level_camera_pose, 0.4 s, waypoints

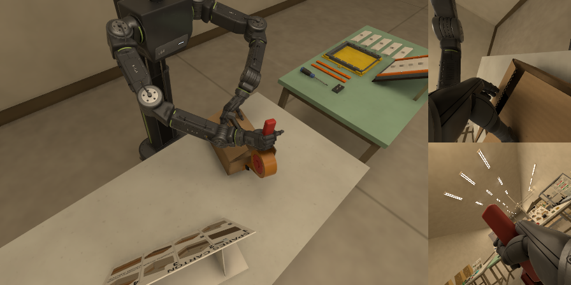R 241 600 534, 94 -11 31, 26 -35 -90, 0, tips 17 52 90, 19 55 107, 4 25 72, -7 22 71, -17 28 74. L 108 755 727, 16 91 -39, 92 0 39, 81, tips 11 10 103, 17 -88 105, 3 -87 106, -10 -87 102, -23 -86 87. Base. Camera 893, 3 78 62, 100 -4 0
R560650383594489531526465410000t500500500i500500500m500500500r500500500l500500500 L527689432516591461592500539081t500500500i500500500m500500500r500500500l500500500 B500500500

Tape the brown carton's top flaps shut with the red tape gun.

R557652390598487515510471405000t503518482i499487497m501499495r500498494l503497497 L527697432517591461592500539080t503497501i501501501
